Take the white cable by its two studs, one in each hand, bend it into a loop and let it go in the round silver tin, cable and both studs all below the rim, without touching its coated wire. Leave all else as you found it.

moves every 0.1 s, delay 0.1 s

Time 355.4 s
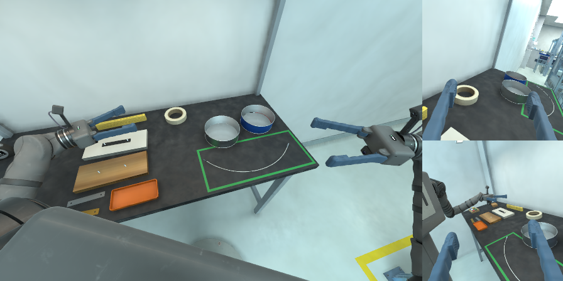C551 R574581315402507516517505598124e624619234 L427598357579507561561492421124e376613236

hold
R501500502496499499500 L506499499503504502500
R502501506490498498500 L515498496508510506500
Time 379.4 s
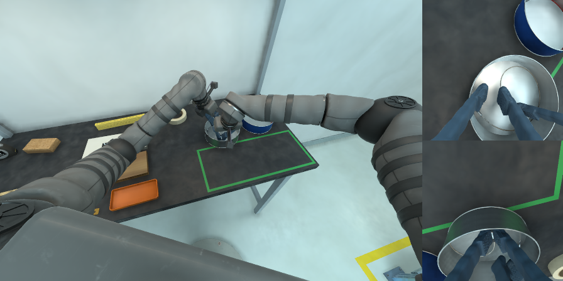C551 R514639366489594532402495481003e592557307 L509634383534592517571486431018e427606322

L515494509
L515494508
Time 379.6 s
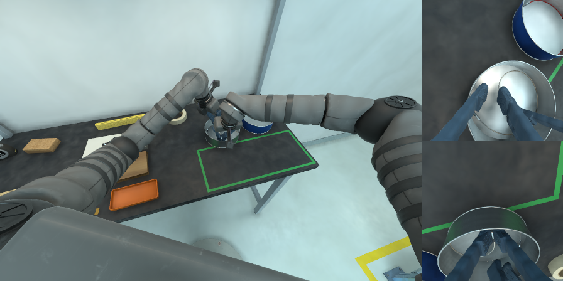C551 R514639366489594532402495481003e592557307 L512633384534592517571486431018e430605323

L511496505
hold
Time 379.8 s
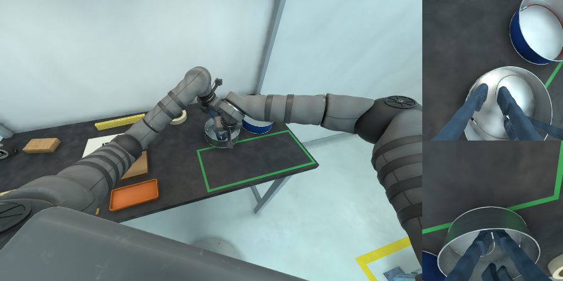C551 R514639366489594532402495481003e592557307 L514632386534592517571486431018e432604324

hold
hold
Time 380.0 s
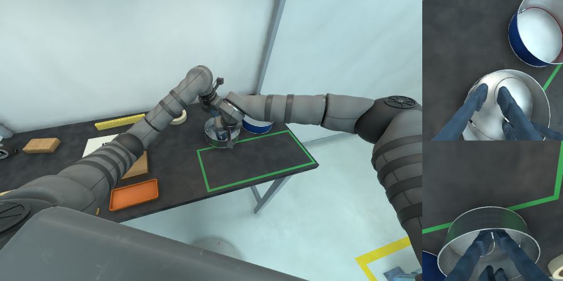C551 R514639366489594532402495481003e592557307 L515631386534592517571486431018e434604325

hold
L500495500
R500501500500500500510 L500490500
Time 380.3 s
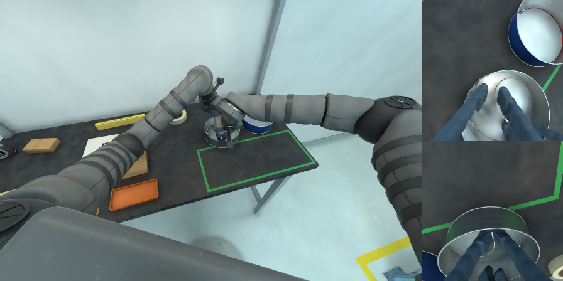C551 R514639366489594532402495481003e592557307 L515631386534592517571486431018e434604325

R500501500500500500508 L499481500
R500500500500501501500 L497475500
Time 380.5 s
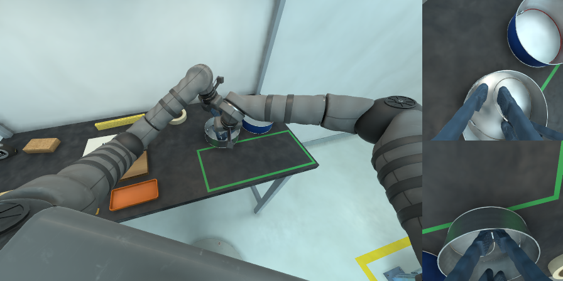C551 R514639366489594532402495481003e592557307 L515630386534592517571486431018e434603326

R498500501500506502500 L488467503e493483509
R496499502501513503500 L476464506501499502500e486480509
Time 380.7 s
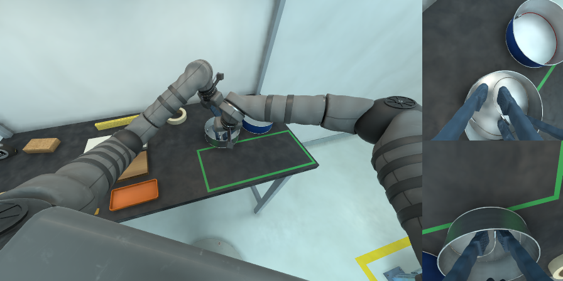C551 R514639366489594532402495482014e592557307 L514625386534592517571486431018e433601327

R492498504501524506500 L461464511503498505500e478476509
R490497506502535509500 L449468514505496510540e472474508
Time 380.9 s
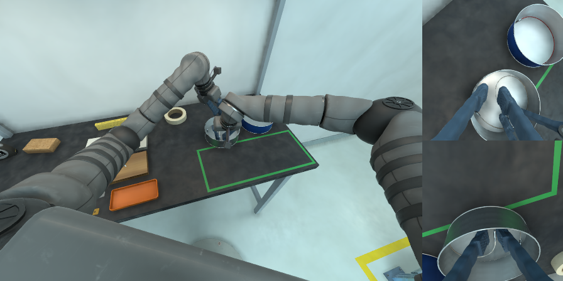C551 R513639367490594534401493490014e592557307 L510619387533592518572488432018e432598328

R488497508504543511500 L442471516508495514540
R487496509506546512500e479514505 L440473516509494516540
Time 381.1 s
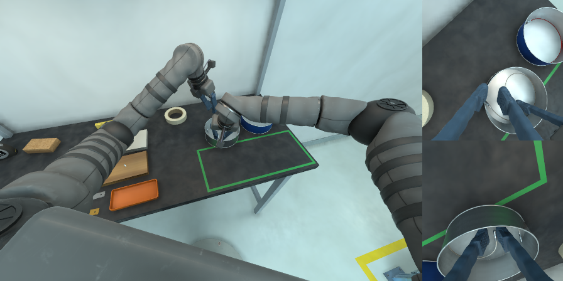C551 R512639368492593536401488510014e590559308 L502614389528594522574494433018e427594330

R489495508507543510500 L443476515508494515540
R492495506506537508500e479502505 L449478513507495513540
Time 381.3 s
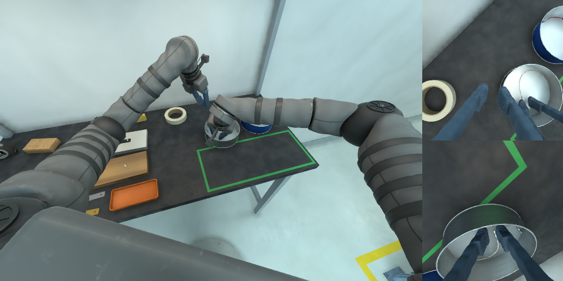C551 R509638369496591541408481534014e587561308 L492610392519594528576504435020e422590330

R495495505505527505500e481492505 L459483511505496509531
R497495504504519503500e485490504 L469487508
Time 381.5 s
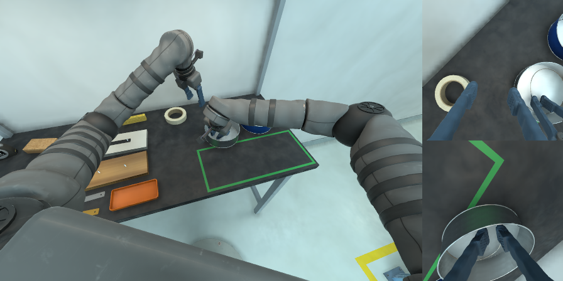C551 R508637370501590544418476552014e584562309 L484606394511594532577512438060e418586331

R499496502503511502500 L481492505
hold
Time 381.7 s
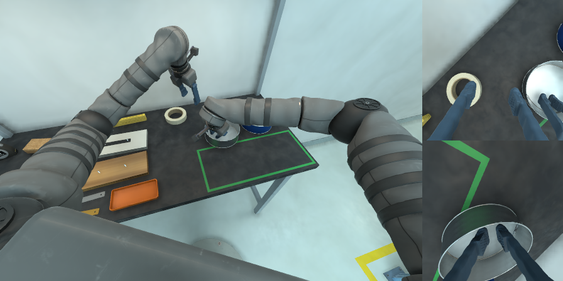C551 R508636371504589546424473559014e581560310 L479604395509594534578515439060e415584331

R500499500501502500500 L496498501500500501500
hold
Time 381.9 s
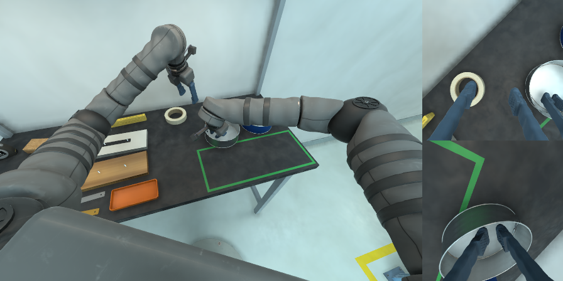C551 R508636371505588546426472561014e580560310 L478604396508594534578515439060e414583330

hold
hold
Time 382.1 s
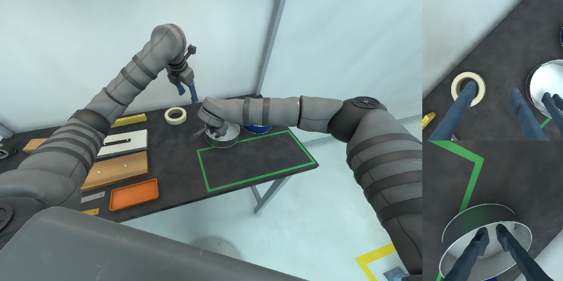C551 R508636371505588547426472561014e580559310 L477604396508594534578516439060e414583330

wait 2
R500491500500500500504
R500481500
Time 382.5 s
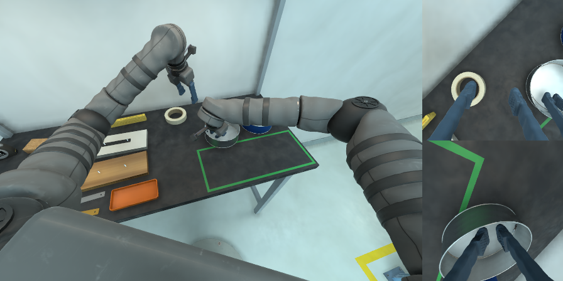C551 R508636371505588547426472561014e580559310 L477604396508594534578516439060e414583330

R501465499
R504455496499500501500
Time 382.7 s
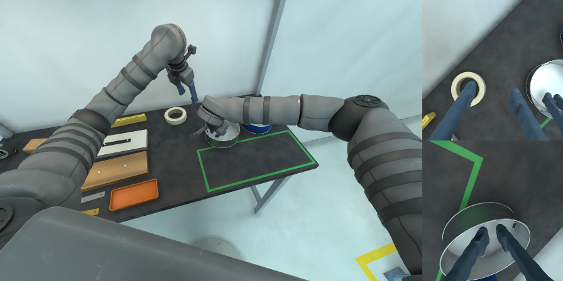C551 R508634371505588547426472561017e580558310 L477604396508594534578516439060e414583330

R513450486497499503500
R524451475494498505540
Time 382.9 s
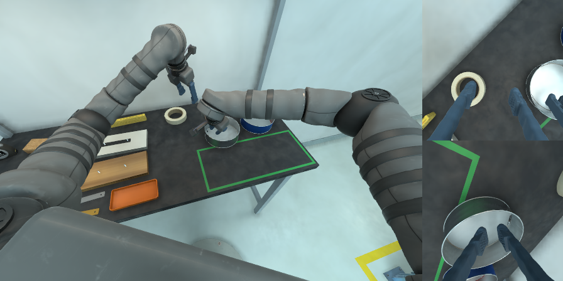C551 R508627370505588547426472561018e581553310 L477604396508594534578516439060e414583330

R533455465491496507540
R538460460489496509526e560486476
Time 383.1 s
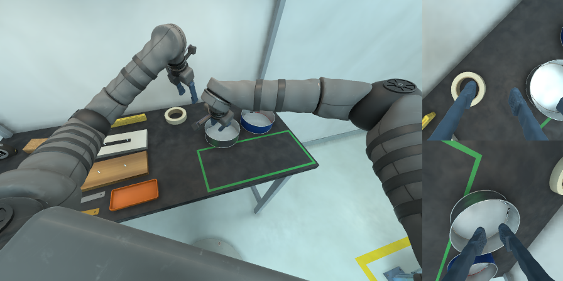C551 R511619367502589545426471561034e587548309 L478604396508594534578515439060e414583330

R536467461490496508500
R531474466492497506500
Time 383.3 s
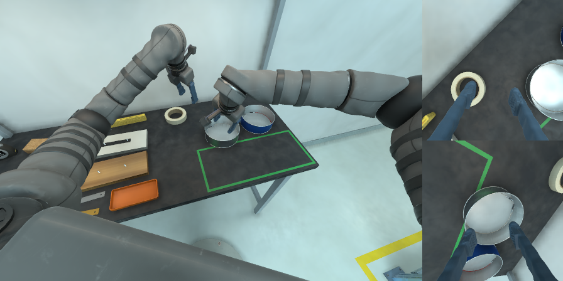C551 R517612361497592540426471561060e596545305 L477604396508594534578515439060e414583330

R523481475
R515487483497499502500
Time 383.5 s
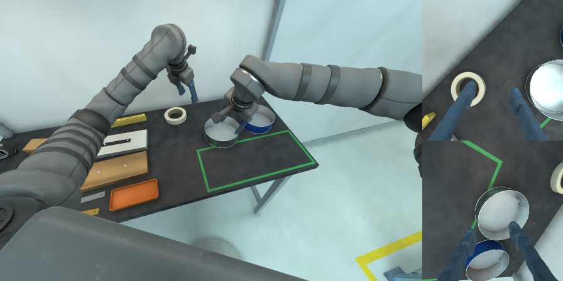C551 R522607355493593536426471561060e605544301 L477604396508594534578515439060e414583330

R509493490
hold
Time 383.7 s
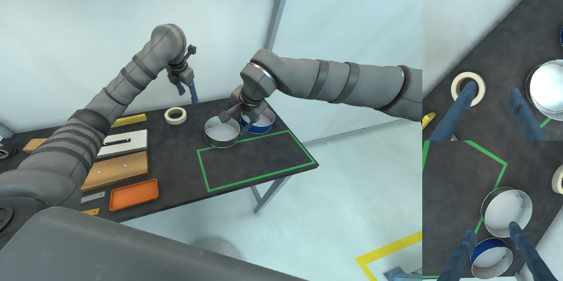C551 R525604352491594534426471561060e609543299 L477604396508594534578515439060e414583330

R502499499499500500500
hold
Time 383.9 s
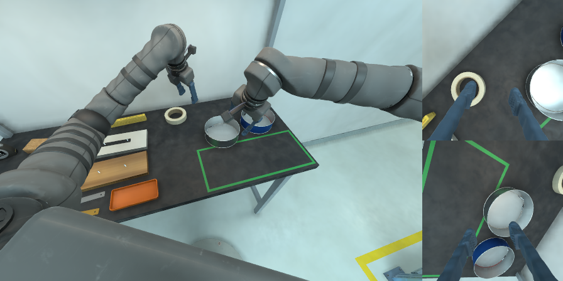C551 R526604351491594533426471561060e610542298 L477604396508594534578515439060e414583330

hold
hold
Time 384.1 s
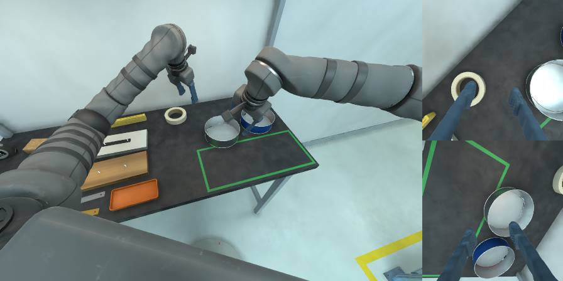C551 R527604351491594533426471561060e610542298 L477604396508594534578516439060e414583330

hold
hold
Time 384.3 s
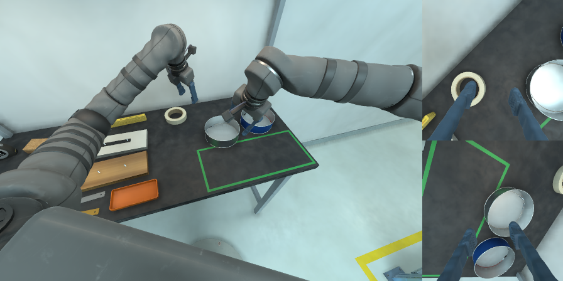C551 R527604351491594533426471561060e610542298 L477604396508594534578516439060e414583330

hold
hold
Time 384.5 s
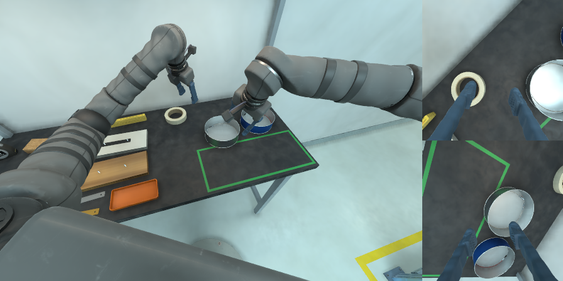C551 R527604351491594533426471561060e610542298 L477604396508594534578516439060e414583330

hold
hold
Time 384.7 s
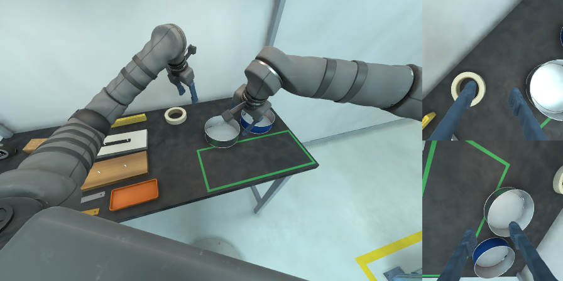C551 R527604351491594533426471561060e610542298 L477604396508594534578516439060e414583330

hold
hold
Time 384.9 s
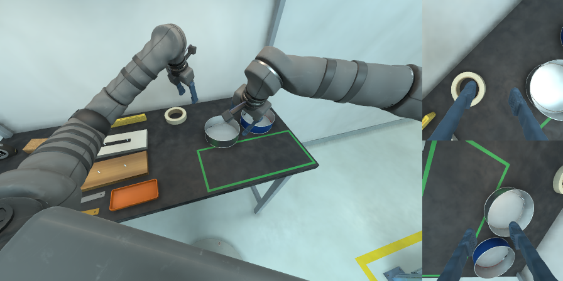C551 R527604351491594533426471561060e610542298 L477604396508594534578516439060e414583330

done
